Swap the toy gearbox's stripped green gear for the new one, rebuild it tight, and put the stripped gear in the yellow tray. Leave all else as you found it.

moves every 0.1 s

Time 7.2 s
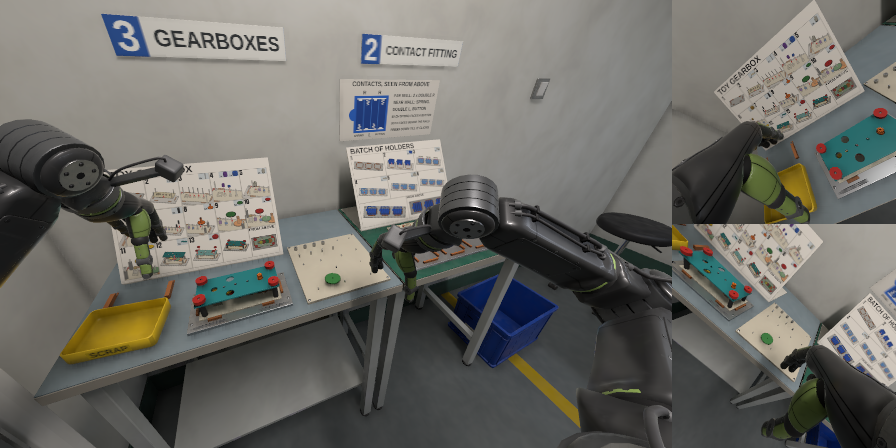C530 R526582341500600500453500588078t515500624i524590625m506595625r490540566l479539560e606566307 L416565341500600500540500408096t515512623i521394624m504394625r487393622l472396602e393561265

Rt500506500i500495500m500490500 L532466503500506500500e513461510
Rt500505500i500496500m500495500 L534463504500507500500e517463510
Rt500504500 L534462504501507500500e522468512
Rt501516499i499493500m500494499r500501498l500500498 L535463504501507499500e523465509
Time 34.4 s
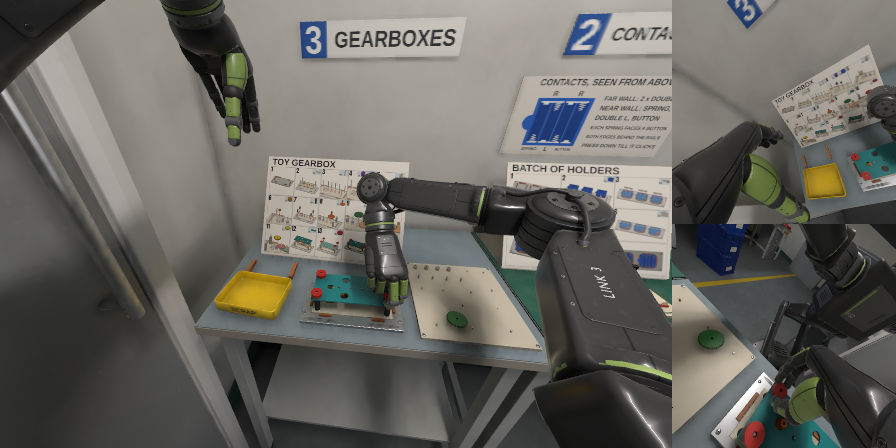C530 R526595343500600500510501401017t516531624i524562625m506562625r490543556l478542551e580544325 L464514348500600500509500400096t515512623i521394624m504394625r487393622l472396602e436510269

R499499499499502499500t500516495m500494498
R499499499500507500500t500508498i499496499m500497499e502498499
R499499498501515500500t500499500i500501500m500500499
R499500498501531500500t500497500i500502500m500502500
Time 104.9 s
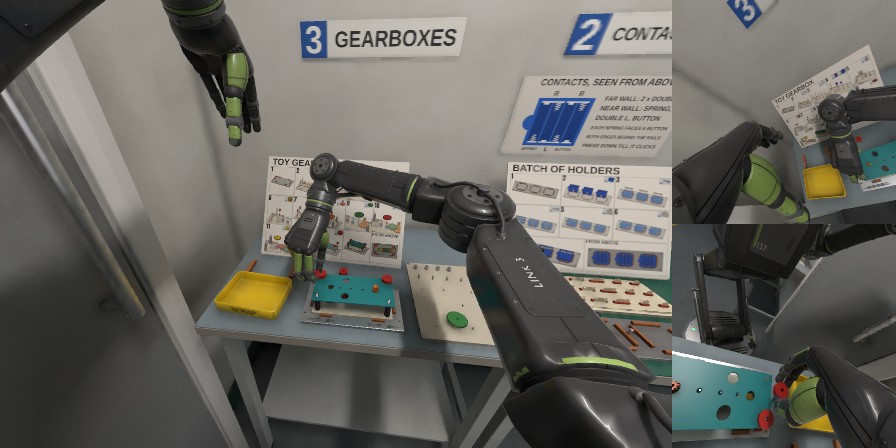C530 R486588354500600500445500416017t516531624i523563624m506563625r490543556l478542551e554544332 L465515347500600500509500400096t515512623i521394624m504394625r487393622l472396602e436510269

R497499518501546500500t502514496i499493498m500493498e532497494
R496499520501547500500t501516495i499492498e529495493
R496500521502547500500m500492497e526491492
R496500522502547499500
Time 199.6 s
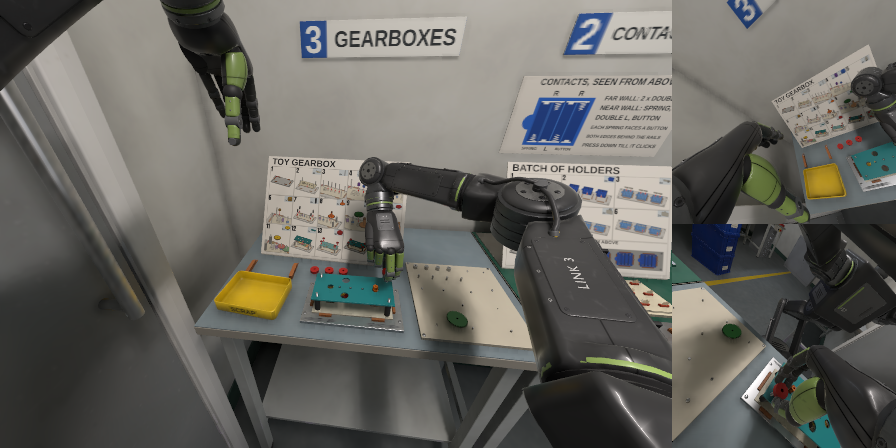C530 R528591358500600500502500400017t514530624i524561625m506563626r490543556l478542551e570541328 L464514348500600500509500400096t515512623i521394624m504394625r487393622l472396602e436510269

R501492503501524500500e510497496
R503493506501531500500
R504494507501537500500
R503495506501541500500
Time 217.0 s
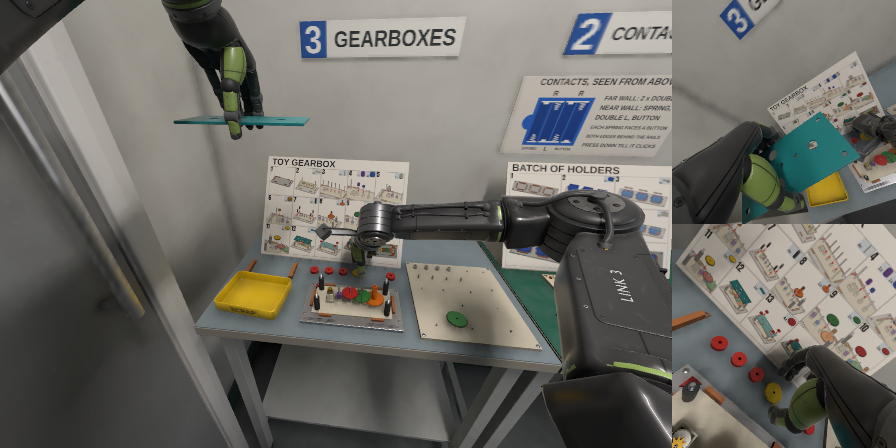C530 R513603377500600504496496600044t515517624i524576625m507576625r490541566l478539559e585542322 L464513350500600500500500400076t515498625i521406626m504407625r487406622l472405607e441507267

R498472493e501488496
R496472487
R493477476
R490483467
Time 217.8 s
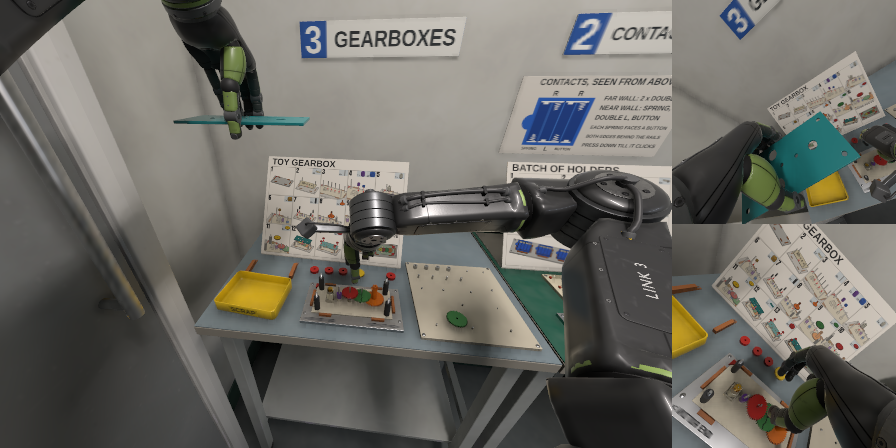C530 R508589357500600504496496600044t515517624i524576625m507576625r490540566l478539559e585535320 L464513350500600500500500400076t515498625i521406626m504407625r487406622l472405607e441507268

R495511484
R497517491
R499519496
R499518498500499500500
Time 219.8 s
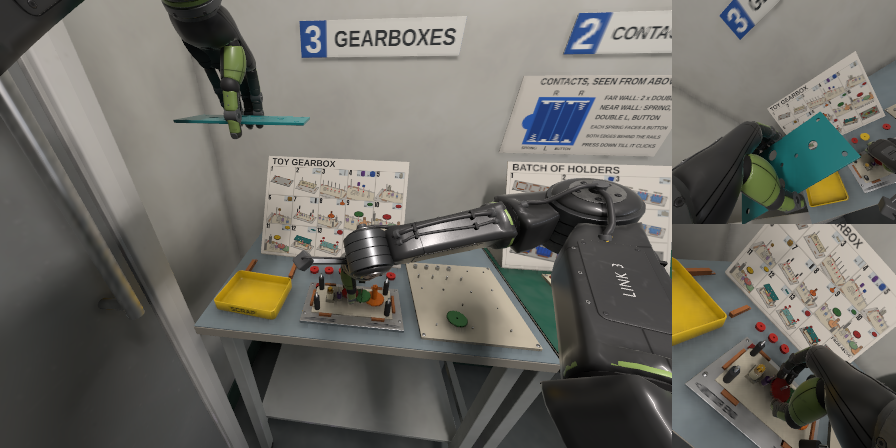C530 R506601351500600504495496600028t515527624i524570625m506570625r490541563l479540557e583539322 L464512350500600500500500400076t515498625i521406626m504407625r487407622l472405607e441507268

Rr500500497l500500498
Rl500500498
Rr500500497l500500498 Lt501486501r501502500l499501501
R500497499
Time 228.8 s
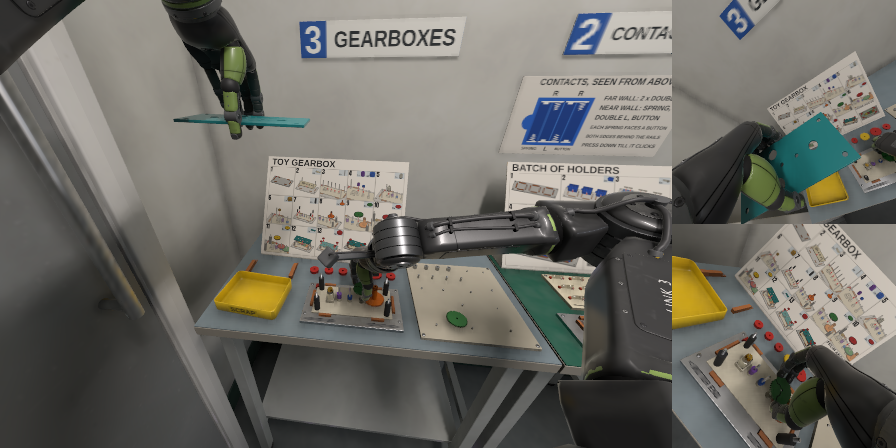C530 R513597351499600504481496598033t515523624i524571625m506572625r490542557l478542551e594541316 L464513350500600500499500400076t515497625i521406626m504407625r488407622l472404607e441507268

Rr499501499 Ll500501500
hold
Ll500501501
R499495499
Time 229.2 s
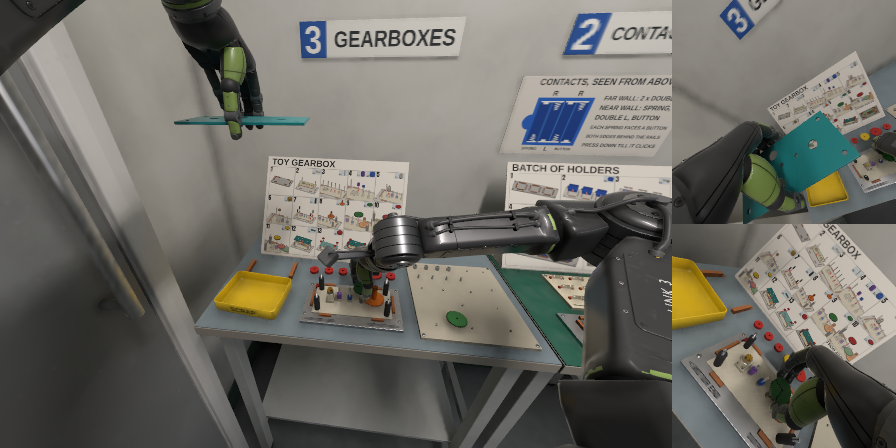C530 R513597351499600504481496598033t515523624i524571625m506572625r490542556l478542551e594541316 L464513350500600500500500400076t515498625i521406626m504407625r488407622l473406607e441507268

R499488499
R499482499501499500500 Lr500502500l500498499
R498482499 Ll501500500
R493484499500498500500
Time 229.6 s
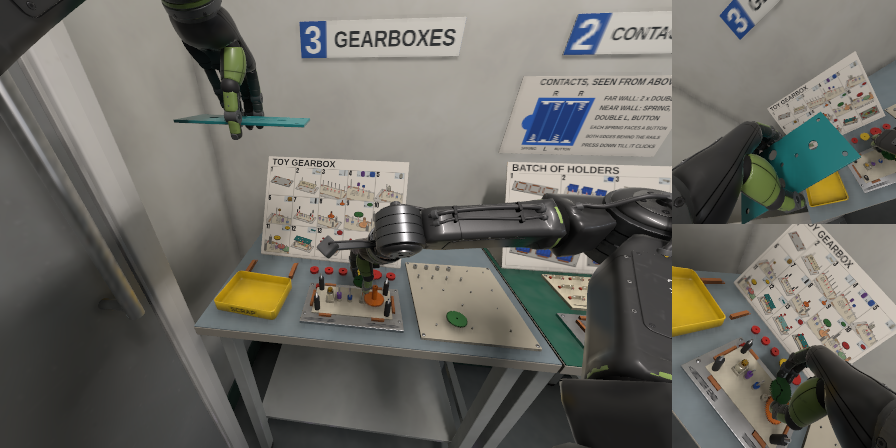C530 R512591351499600504480495598033t515523624i524571625m506571625r490542556l478542551e594539315 L464513350500600500500500400076t515498625i521406626m504407625r488407622l473404606e441507268

R485488500500496500500 Ll500498499
R475492501500494500500 Ll499500500
R465494502500492500500e474487513
R457496502500490500500e467487515
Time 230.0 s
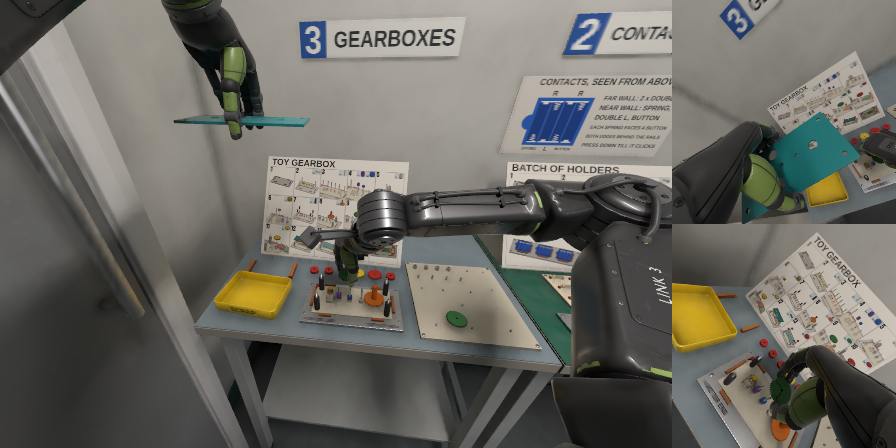C530 R502587352499600504472496596033t515523624i524571625m506571625r490542556l478542551e586535319 L464513350500600500500500400076t515498625i521406626m504407625r488407622l473405607e440507268

R451498503500489500500e462490516 Ll500501500
R448499503500490500500e459494516
R448499503500490500500t501511498m500493498r500501500e458495514
R448499503501489501500t501512497i499495499e458496511
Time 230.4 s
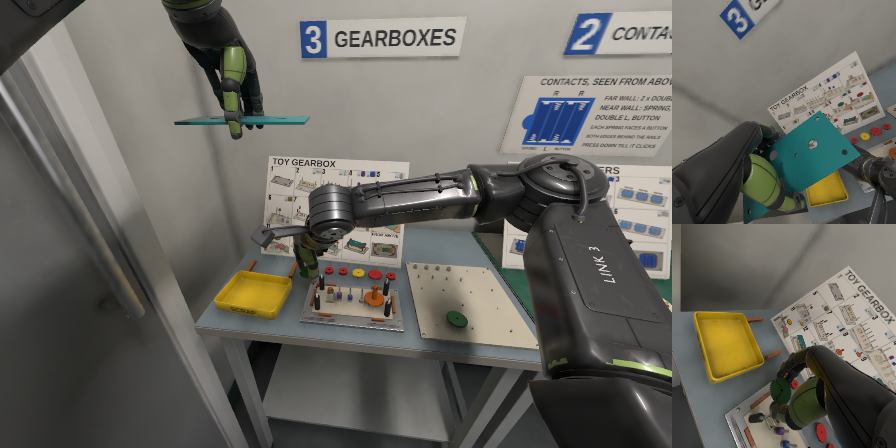C530 R480587353499600503457497590033t515523624i524571625m506571625r490543556l478542551e568531326 L464513350500600500500500400076t515498625i521406626m504407625r488407622l473407608e441507268

R448499503501489501500t501513497
R452502503500490501500t501514497i499493499m500491497
R459506503500490501500 Lt499486500i500510501l500498499
R470511502501491500500
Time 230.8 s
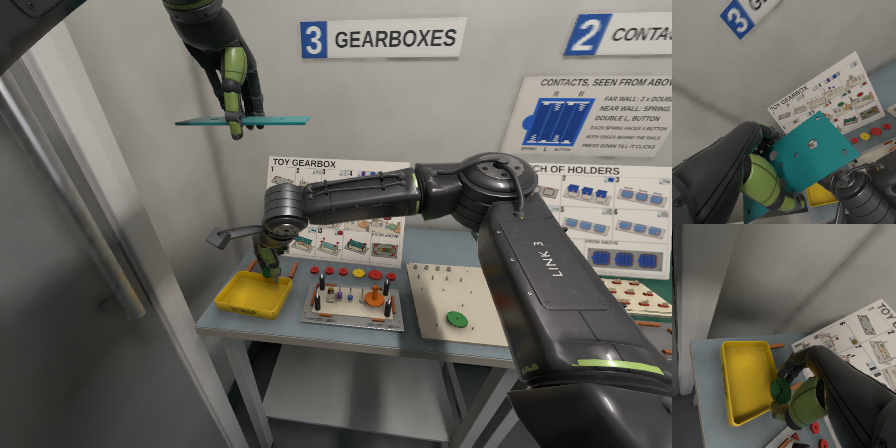C530 R459589355498600503443497582032t515524624i524570625m506571625r490543556l478542551e551533329 L465513350500600500500500400076t515498625i521406626m504407625r488407622l473407608e441507268

R480515501501493500500
R488516500500495501500t501512497i499495499m500493498
R495514499500497501500t501509498i499496499m500494498e497507502
R499512499e499504501
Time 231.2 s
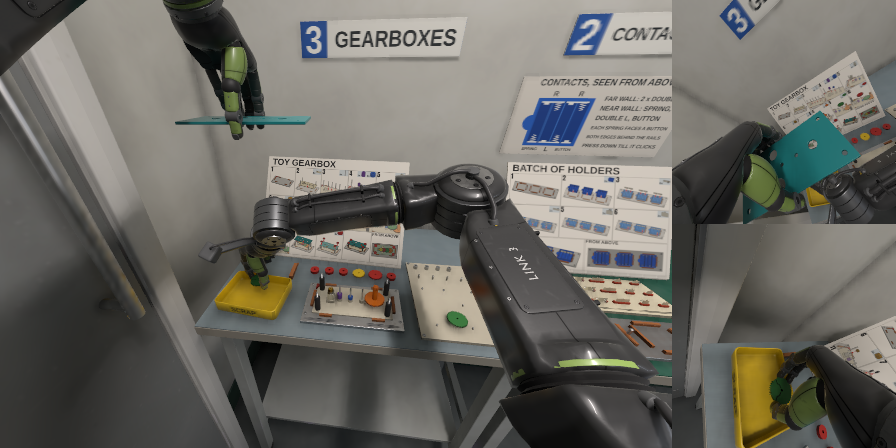C530 R453596355498600503437496577032t515523624i524570625m506571625r490543556l478542551e546536330 L465513350500600500500500400076t515497625i521406626m504407625r488407622l473407608e441507267

R500509499501499500500
R500507498t500510498m500494499
hold
hold
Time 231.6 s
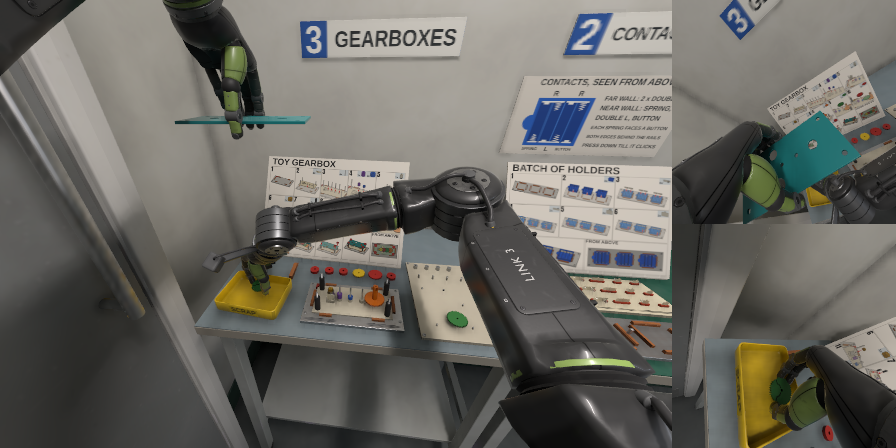C530 R453599355498600503436496577033t515523624i524570625m506571625r490543556l478542551e546538331 L465513350500600500500500400076t515497625i521406626m504407625r488407622l473407607e441507268

hold
R499506499
R499512498
R499514497
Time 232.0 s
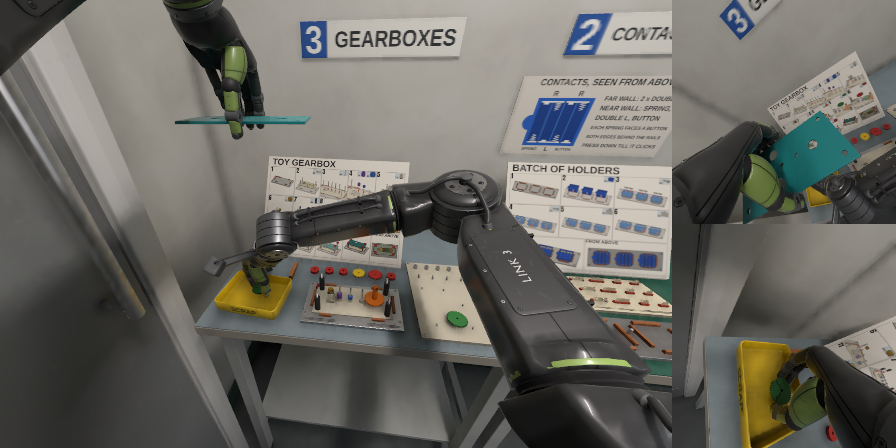C530 R453602355498600503436496577033t514523624i524570625m506571626r490543556l478542551e546539331 L465513350500600500500500400076t515497625i521406626m504407625r488407622l473406607e441507268

R498512498
R499510498
R500506499
R500502499
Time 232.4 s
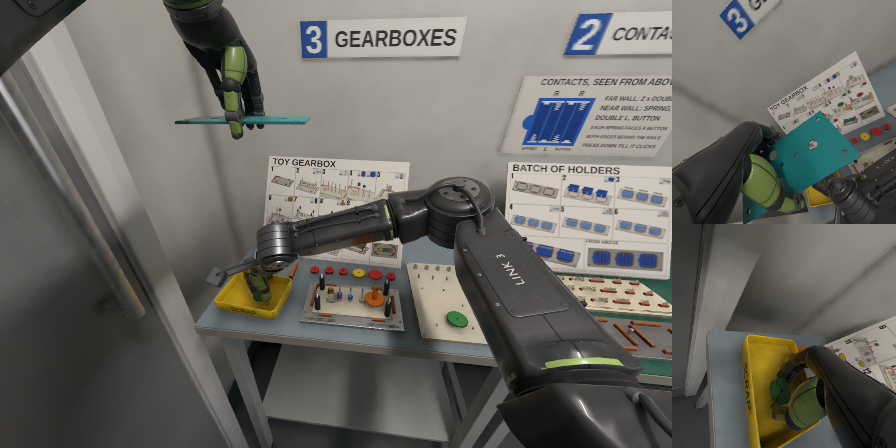C530 R453606355498600503436496577033t514523624i524570625m506571626r490543556l478542551e545542332 L465513350500600500500500400076t515497625i521406626m504407625r488407622l473406607e441507268

hold
hold
Rt500508499i500497500m500495499 Lt499486501r501503500l499497499
Rt500503500i500499500m500498500
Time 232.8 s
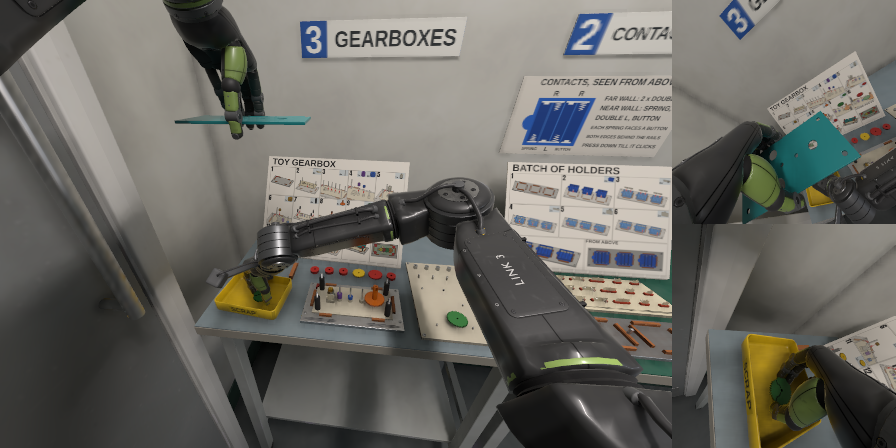C530 R453607355498600503436496577033t514523624i524571625m506571626r490543556l478542551e545542332 L465513350500600500500500400076t515498625i521406626m504407625r488407622l473405607e441507268

Rt500499500i500501500m500501500
Rt500497500i500503500m500503500
Rt500495500i500505500m500505500
Rt500491500i500509500m500510499r500498503l501498502
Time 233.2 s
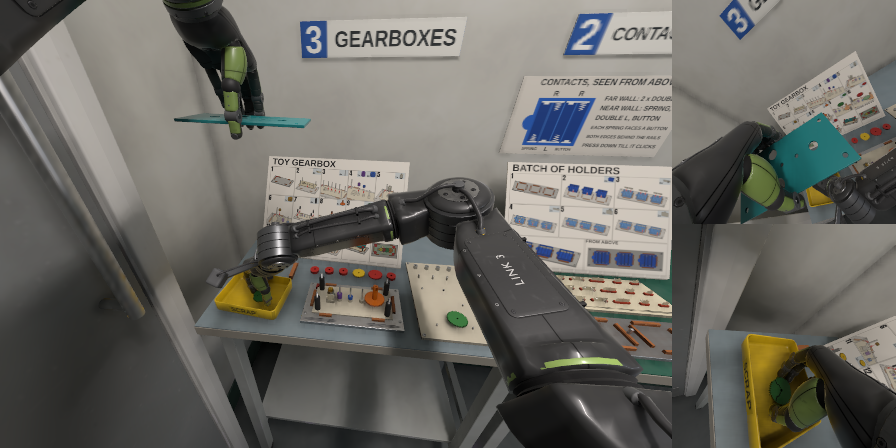C530 R453607355498600503436496577039t514520624i524574625m506574626r490543556l478542551e545542332 L465513350500600500500500400076t514498625i522406626m504407625r488407622l473403606e441507268

Rt501493500i500507500m500507499r500499503l500499503
Rr500498507l501498506
Rl500499503
Rr500500504l501498503
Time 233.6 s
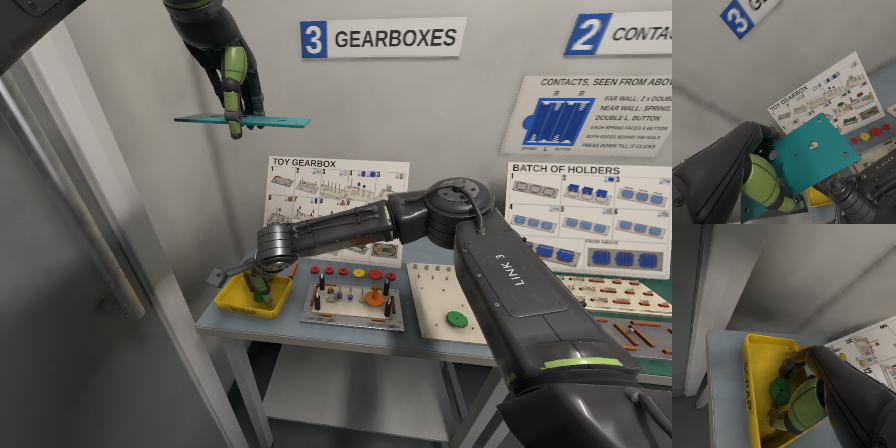C530 R453607355498600503436496577053t515513624i524580625m506581625r490541563l478540556e545542332 L465513350500600500500500400076t514498625i522406626m504407625r488407622l472403606e441507268

Rr500500502l500499503
Rr500500502 Lt501486501i499509501r500502500l500501500
R499497499
R499489499r500500501 Ll500498499
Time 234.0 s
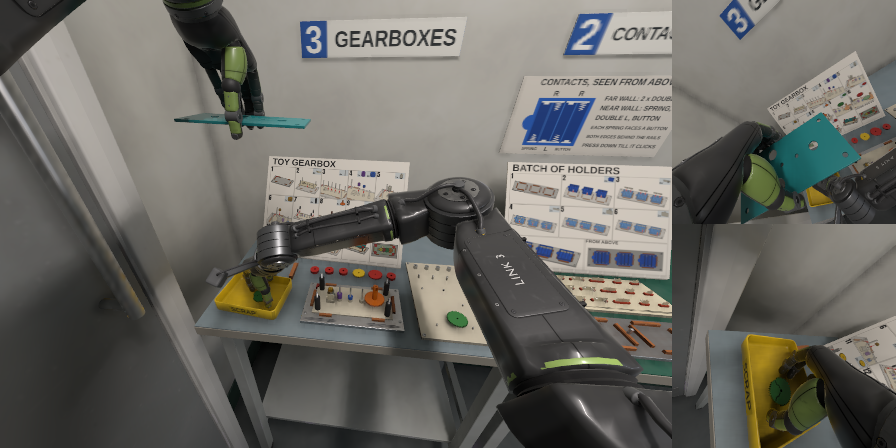C530 R453606355498600503436496577053t515513624i524580625m506581625r490541565l478539559e545542332 L465513350500600500500500400076t514498625i521406626m504407625r488407621l473404606e441507268

R500480499e501488497 Lt501486500l500501501
R501475499 Ll500503502
R502474498500501500500 Ll500498499
R510478497500503500500 Lt501487501r500503500l500499500
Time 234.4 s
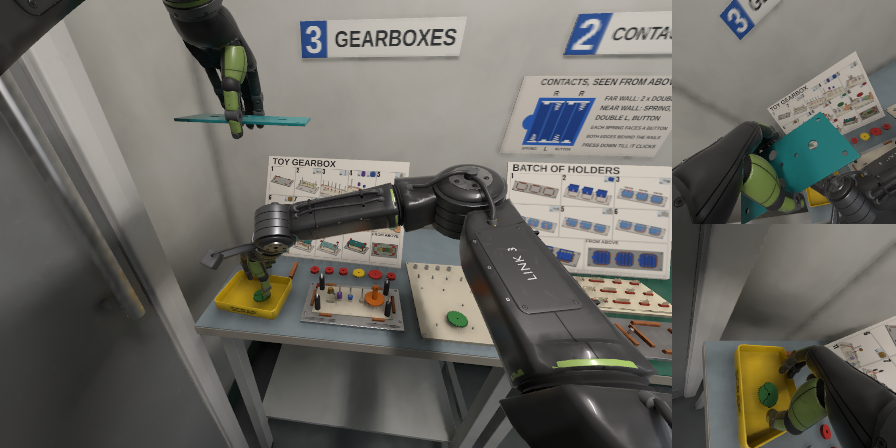C530 R453597355497600503436496577053t515513624i524580625m506581625r490541566l478539559e546537330 L465512350500600500500500400076t515497625i521406626m504407625r488407621l473405607e441507268

R520483495500504500500 Ll499500500
R532489494500505500500
R541493492500507500500e536494494 Ll500499500
R548497491500507500500e542496492 Ll500497499
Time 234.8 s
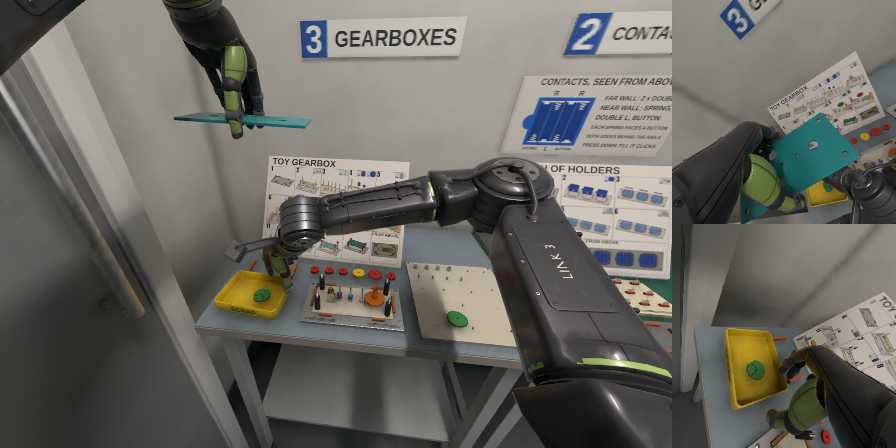C530 R466592353497600504443495582053t515513624i524580625m506581625r490541566l478539559e559534329 L465512350500600500500500400076t515498625i521406626m504407625r488407621l472404606e442507268

R551498490500507499500 Ll500499500
R552499490499507499500
R552500490499507500500
R552499490500507500500 Lt500487500l500502501
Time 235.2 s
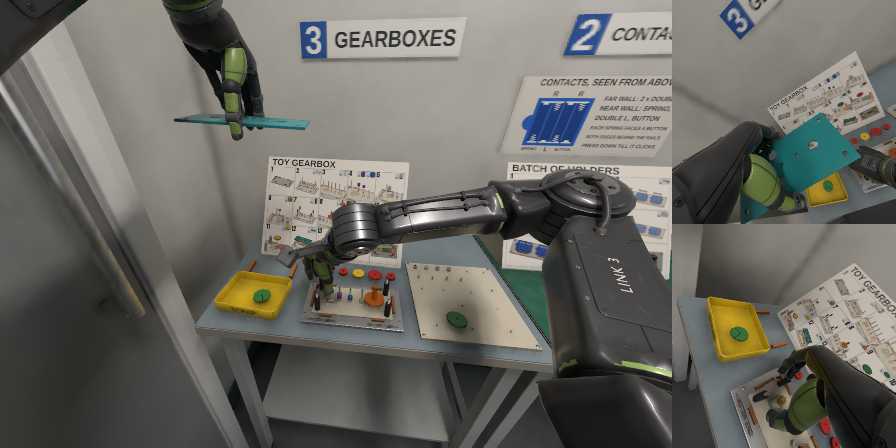C530 R492592349497600504453495588053t515513624i524580625m506581625r490541566l478539559e579536323 L465513350500600500500500400076t515498625i521406626m504407625r488407621l472404607e441507268

R552499490500507499500e546512477
R551499490499507499500e545513473
R551499490499507499500e544518470
R551499490500506499500e543524466
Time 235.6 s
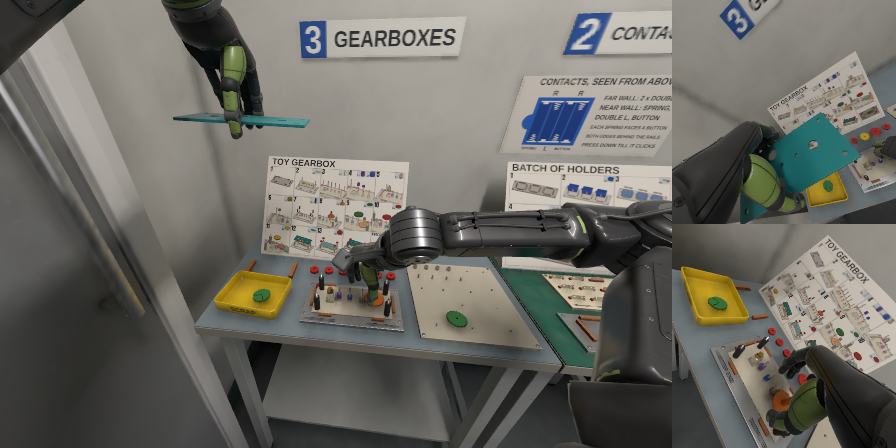C530 R512592346498600504462495592053t515513624i524580625m506581625r490541566l478539559e599542312 L464513350500600500500500400076t515497625i521406626m504407625r488407621l472404607e441507268

R551499490500506499500e542529462
R551499490499507500500
R551499490499507500500
R551499491499507499500
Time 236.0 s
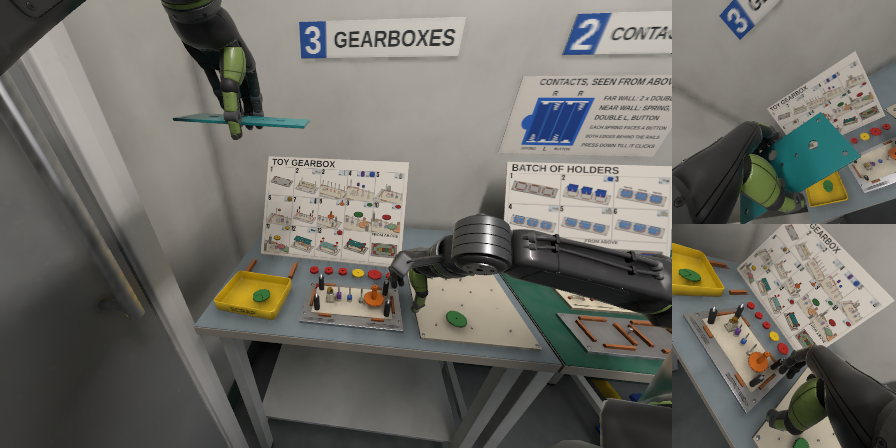C530 R535592342498600504471495596053t515513624i524580625m506581625r490541566l478539559e616557294 L464513350500600500500500400076t515497625i521406626m504407625r488407621l472404607e440507268

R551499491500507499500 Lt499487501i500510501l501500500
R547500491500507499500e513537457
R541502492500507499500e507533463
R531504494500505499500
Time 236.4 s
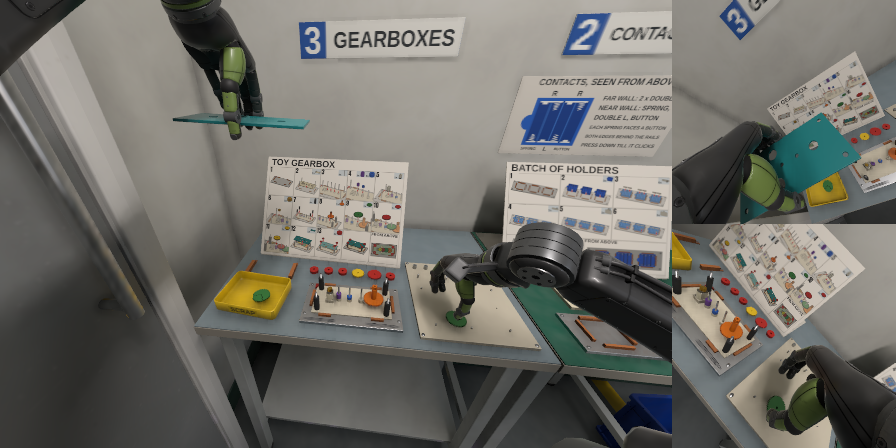C530 R558593339499600505483495598053t515513624i524580625m506581625r490541566l478539559e622573275 L464513350500600500499500400076t515498625i521406626m504407625r488407621l473404607e440508268

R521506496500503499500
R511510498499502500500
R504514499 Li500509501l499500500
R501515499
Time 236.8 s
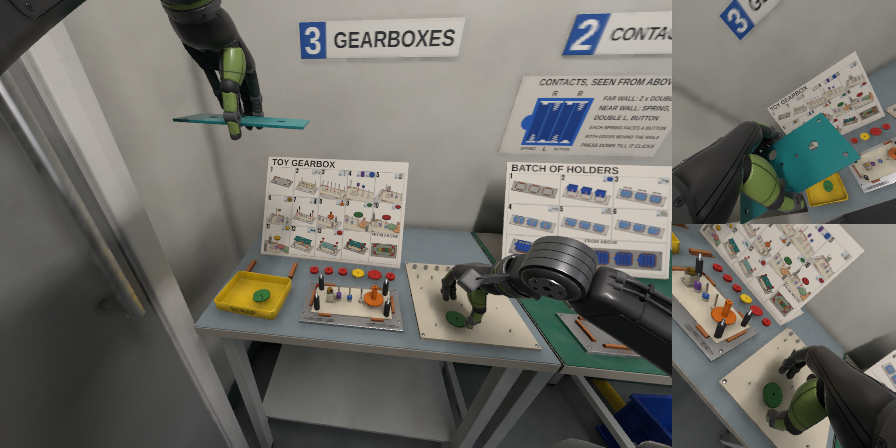C530 R563598338499600504485496599053t515513624i524580625m506581625r490541566l478539559e623578267 L464513350500600500500500400076t515498625i521406626m504407625r488407621l473404607e440507268

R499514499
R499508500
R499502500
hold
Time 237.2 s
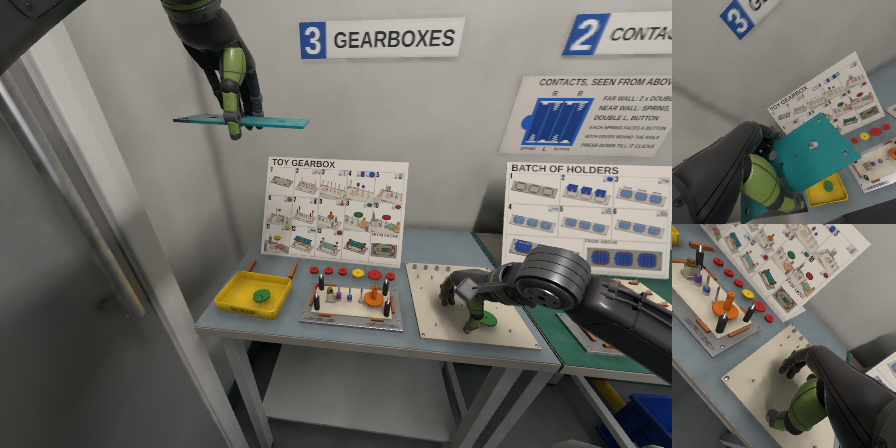C530 R563602338499600504485496599053t515513624i524580625m506581625r490541566l478539559e623578265 L464513350500600500500500400076t515498625i521406626m504407625r488407621l472405607e440507268

hold
hold
hold
R501494499501498500500
